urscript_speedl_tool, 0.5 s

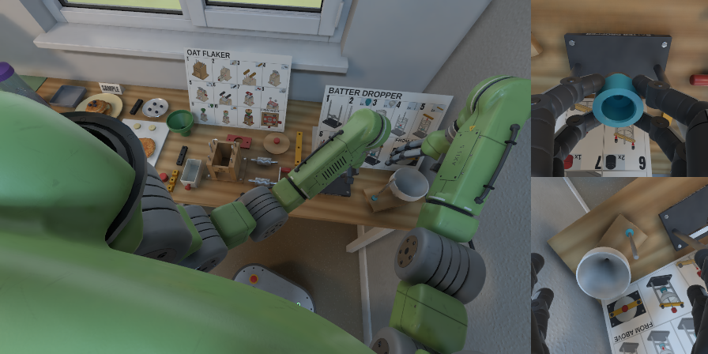R 412 547 305, 0 100 0, -79 0 61, 126, tips 18 -74 147, 18 74 147, -18 74 147, -18 -74 147. L 233 660 377, 2 99 15, -99 0 13, 22, tips 18 18 147, 18 -20 146, -18 -21 146, -18 19 146. Base. Head 27 62. Camera 1562, 0 88 47, 100 0 0

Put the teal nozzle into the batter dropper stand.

speedl(in_tool([0.000, 0.000, 0.000, 0.00, 0.00, 0.00]), a=5) # right
rq_move(0) # right
set_thumb([0.000, 0.000, 0.000]) # right
set_index([0.000, 0.000, 0.000]) # right
set_middle([0.000, 0.000, 0.000]) # right
set_ring([0.000, 0.000, 0.000]) # right
speedl(in_tool([-0.048, 0.000, 0.054, 0.00, 0.00, 0.00]), a=5) # left
rq_move(240) # left
set_thumb([0.000, 0.000, 0.000]) # left
set_index([0.000, 0.000, 0.000]) # left
set_middle([0.000, 0.000, 0.000]) # left
set_ring([0.000, 0.000, 0.000]) # left
set_base([0.000, 0.000, 0.000])
set_head([0.00, 0.00])
